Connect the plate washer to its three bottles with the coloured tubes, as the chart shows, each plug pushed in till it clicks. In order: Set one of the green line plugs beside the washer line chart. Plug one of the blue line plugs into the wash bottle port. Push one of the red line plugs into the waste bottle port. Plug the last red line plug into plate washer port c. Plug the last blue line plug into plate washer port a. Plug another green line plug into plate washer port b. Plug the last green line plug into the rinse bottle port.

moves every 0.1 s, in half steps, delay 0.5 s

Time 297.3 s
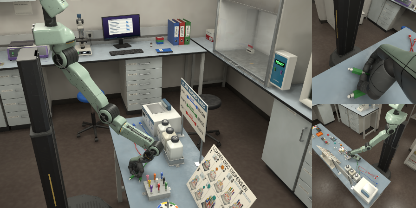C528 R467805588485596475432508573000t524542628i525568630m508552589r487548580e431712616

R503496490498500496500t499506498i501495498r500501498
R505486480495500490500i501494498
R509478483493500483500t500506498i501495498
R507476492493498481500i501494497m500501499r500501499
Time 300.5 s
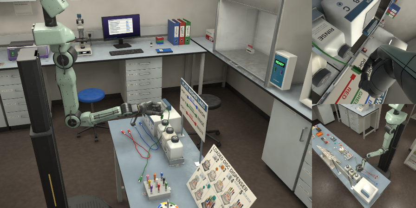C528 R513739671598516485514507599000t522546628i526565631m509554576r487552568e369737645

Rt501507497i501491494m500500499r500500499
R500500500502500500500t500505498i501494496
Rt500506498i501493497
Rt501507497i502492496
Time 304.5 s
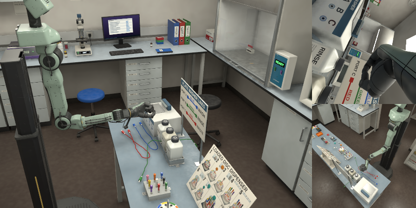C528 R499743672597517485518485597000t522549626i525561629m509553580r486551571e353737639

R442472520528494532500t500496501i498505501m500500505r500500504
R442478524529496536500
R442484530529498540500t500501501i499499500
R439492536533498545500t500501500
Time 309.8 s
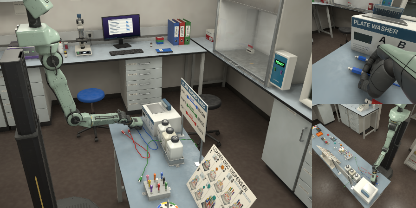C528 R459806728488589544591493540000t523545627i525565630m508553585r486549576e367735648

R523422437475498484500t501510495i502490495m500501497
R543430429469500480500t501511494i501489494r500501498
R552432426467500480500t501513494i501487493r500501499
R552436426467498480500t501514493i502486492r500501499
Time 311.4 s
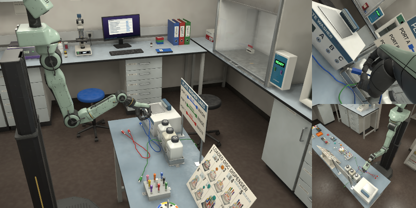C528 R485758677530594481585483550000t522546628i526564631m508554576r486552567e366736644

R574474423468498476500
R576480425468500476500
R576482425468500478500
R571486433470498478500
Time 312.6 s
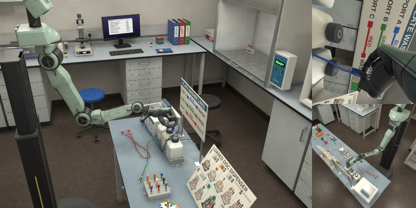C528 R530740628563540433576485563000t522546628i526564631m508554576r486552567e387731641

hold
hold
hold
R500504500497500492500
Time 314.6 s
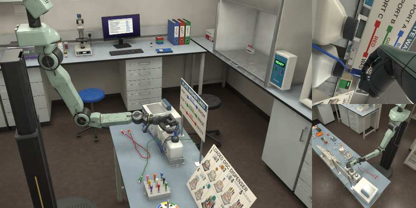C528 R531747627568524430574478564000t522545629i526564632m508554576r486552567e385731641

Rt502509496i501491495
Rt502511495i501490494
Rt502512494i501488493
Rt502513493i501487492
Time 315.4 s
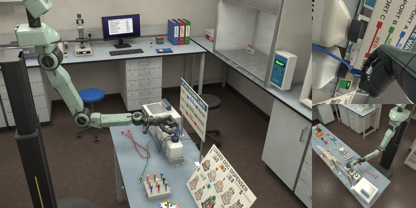C528 R531749627568524431573478564000t522545629i526564632m508554576r486552567e385731641

R498522500
R500524500
R500524500
R498522498
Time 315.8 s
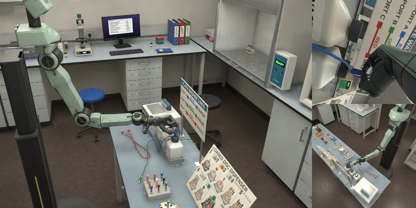C528 R531749627568524431574478564000t522546629i526564631m508554576r486552567e385731641

R498522498
R498520496
R498510496
R498502496
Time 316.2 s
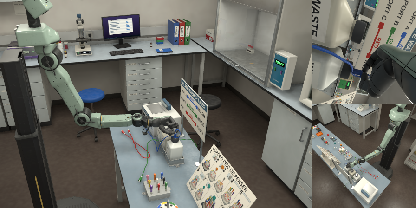C528 R531751627568523431573478564000t520546629i525564631m508554576r486552567e385731641

R498500496
R498498496
R498498498500500500500
Ri503486491
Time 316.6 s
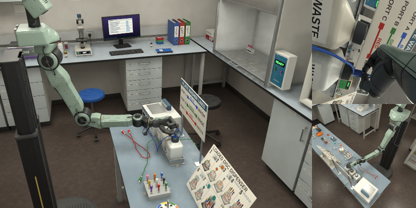C528 R532751627568523431573477564000t520546629i525564631m508554576r486552567e386731641

Rt503510495i502489494
Rt503507497i502492496
R500502498
R500508498
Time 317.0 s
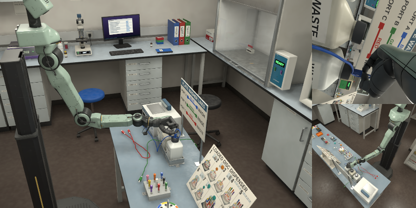C528 R532751627568524431573478564000t520546629i525564631m508554576r486552567e385731641

R498514498t503508496i501491495
R498522500t503510495i501490494
R500526500t503511494i501488493
R500528498t504513493i502486492
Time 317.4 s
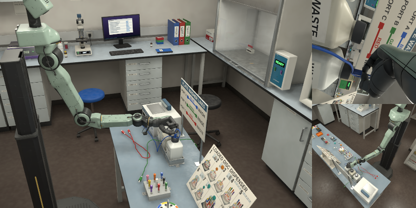C528 R531751627568524431573478564000t520546629i525564631m508554576r486552567e385731641

R498528496t504514492i503485491
Rt505515492
R498524496i503484490
R498512498
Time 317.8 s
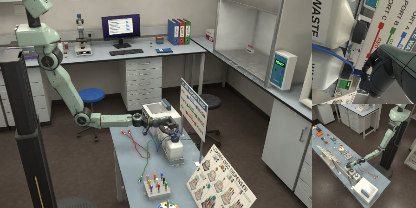C528 R531751627568524431573477564000t520546629i525565632m508554576r486552567e385731641

R498500498
R498496498
R498494498
hold
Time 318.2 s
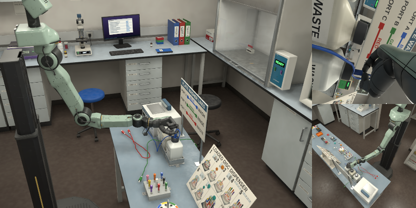C528 R532752627568523431573477564000t520547629i525565632m508554576r486552567e386731641

Rt504513493i503486492
Rt504514492i503485491
hold
hold
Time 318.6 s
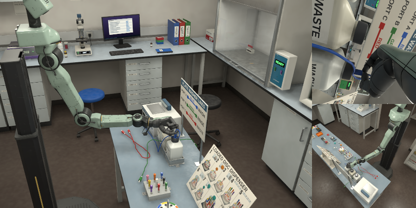C528 R532752627568525431573478564000t520547629i525565631m508554575r486552567e385731641

R498500500t503508495i501492494m500499504r500499504
R498502500t502498499i499503498m500498509r500499506
Rt502493500i499509499m500499508r500496509
R494500506t502492501i499509500m500500505r500498508
R480492521i499507501m500500503r500499506
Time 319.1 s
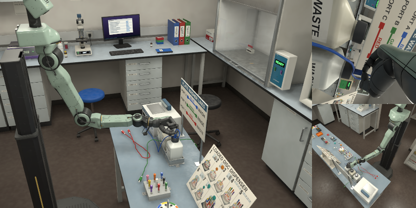C528 R531751627568524431573478564000t520547629i525564631m508554575r486552567e385731641

R465488534502500502500i500502500m500500503
R451492539510502507500t500500499m500500503
R443500538513502511500t500501500i500499500m500500503
R435508539519502515500t500501500
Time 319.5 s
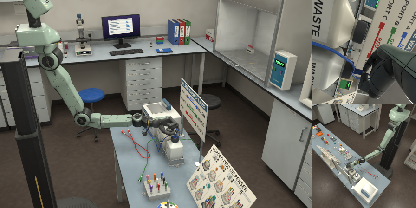C528 R531752627568524431573478564000t521544628i525568630m508552583r486549574e385731641

R423522542529504520500
R416530548536504525500
R414534548538504529500
R416534550538504529500
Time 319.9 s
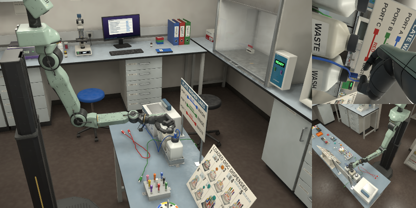C528 R524750633567528431574478563006t522538629i524575630m508552587r486548580e378733642

R420536550540504531500
R424536551540506531500
R428538553540506531500
R430538553542506531500
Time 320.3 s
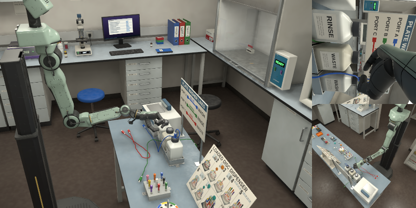C528 R505756645559555440579476556005t522539629i524574631m508552589r486548580e366736642

R432540555544506533500
R438542556544506533500
R442544556544506533500
R444546558544506533500
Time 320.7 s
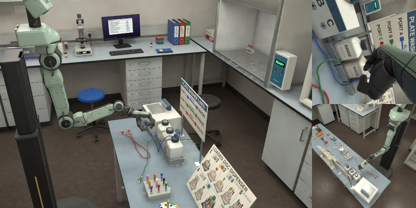C528 R487765657542581459586479547005t522539629i524574631m508552589r486548580e357737641

R447548560546504535500
R453548561546504535500
R460548559544506533500
R466548556542506531500
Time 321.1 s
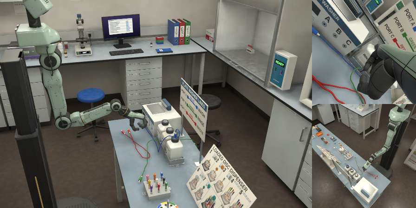C528 R471775671520597486591486538005t522539629i524574631m508552589r486548580e353737640

R474548550536506527500
R483546541525504518500
R490544529511502509500
R495534516504502502500
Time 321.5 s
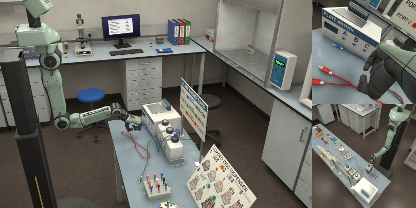C528 R459785686495598519594498533005t522539629i524574631m508552589r486548580e352737639

R498516504502502500500
hold
hold
hold
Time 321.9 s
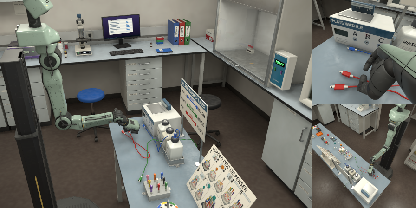C528 R453794696481590539595506531005t522539629i524574631m508552589r486548580e353737640

R504512506
R505522514500498500500
R501528516
R499528516
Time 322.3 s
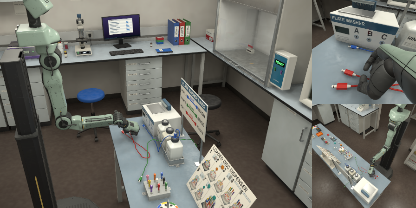C528 R452798699480589541595507530005t522539629i524574631m508552589r486548580e354737640

R495522516
R491514517
R489510517
R489506513
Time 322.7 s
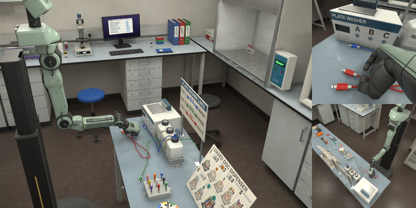C528 R453801701480589541595507531005t522539629i524574631m508552589r486548580e355737640

R493504508
hold
hold
R498502502
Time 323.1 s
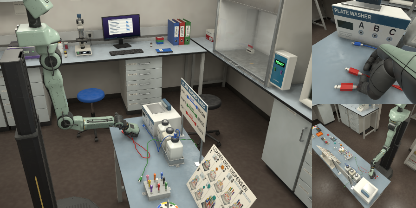C528 R452806704480589541595507531005t522539629i524574631m508552589r486548580e356737641

hold
hold
Rt500499500
Rt500503500i500497501
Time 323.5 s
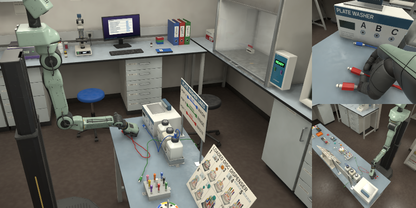C528 R451806706480589541595507531004t522539629i524573630m508552589r486548580e355737641

R498504502t500504500i500496501
R498504504t500505500i500495500
Rt500504500i500495500
Rt500503500i500496501
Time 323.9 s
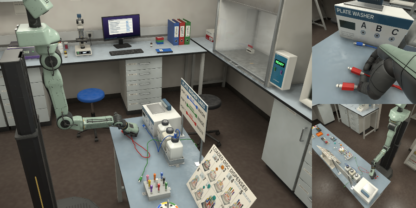C528 R451806706480589541595507531004t522539629i524573630m508552589r486548580e355737641

Rt500503500i500496501
Rt500500499i500499499
R498504502t501504498i501496498m500500499r500500498
Rt501507496i501493496m500500496r500500496
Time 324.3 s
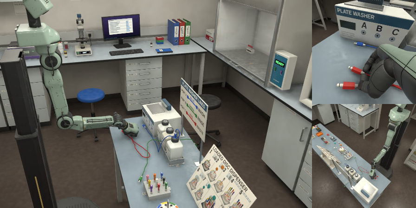C528 R451806706480589541595507531000t522543629i524569630m508552589r486548580e355737641

Rt501508497
Ri501493497m500500496r500500496
Rm500500496r500500497
Rr500500497
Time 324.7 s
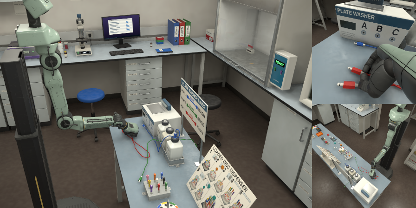C528 R450806706480589541595507531000t522544629i525566631m508552589r486548580e355737641

Rt501504498i501497498m500499500r501500500
R500500500t500498499i500504499m500499504r500500504
R500496500t500494500i499508500m500500506r500500506
R500494500i499508501m500501505r500500505
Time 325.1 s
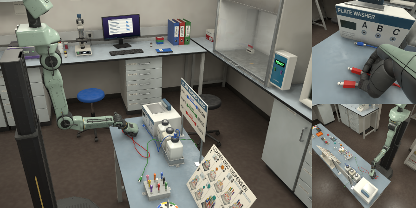C528 R450806707480589541595507531000t522545628i525565630m508552585r486548575e355737641

R500496504500498500500m500500503
R498502506m500501502r500500501
R498506506
R500508504
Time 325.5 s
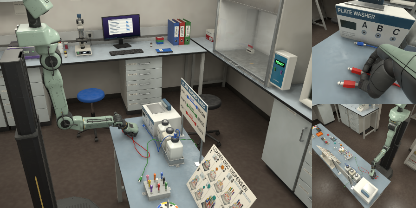C528 R450806706480589541595507531000t522544628i525567630m508551585r487548576e355737641

R500506502
hold
Ri499501501
hold
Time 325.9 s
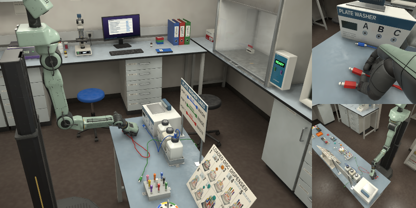C528 R450805707480589541594507532005t522539628i524574631m508552589r487548579e355737641

hold
R498508500t500502500i500499501
Rt500505500i500496501
hold
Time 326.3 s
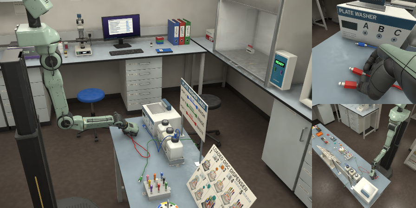C528 R450806708480589541595507532005t522539628i524573630m508553590r487548580e356737641

Rt500504500i500496501
Rt500500499i500499500
Rt500503498i500497499m500500497r500500498
Rt500507496i501494497m500499496r500500496
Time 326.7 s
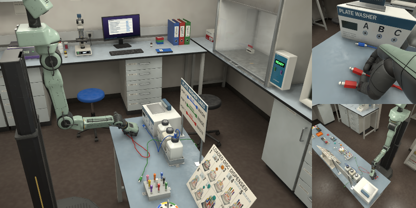C528 R450806708480589541595506532003t522540628i524572630m508553590r487548580e356737641

R496506500t501512494i502490495m500500496
R498502500t501513494i502489495m500500496r500500496
R498500500m500500496r500500497
Rt501512494i502489495m500500496r500500497
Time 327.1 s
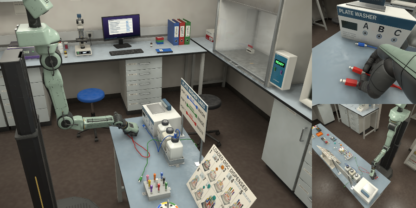C528 R450806708480589541595506532000t523543629i524569630m508553590r487548580e356737641

R500500500t501511495i502490495m500500496r500501497
Rt501510496i501492496m500500496r500501497
Rt501509496m500500496r500501497
Rt501506498i501495498m500500497r500501497
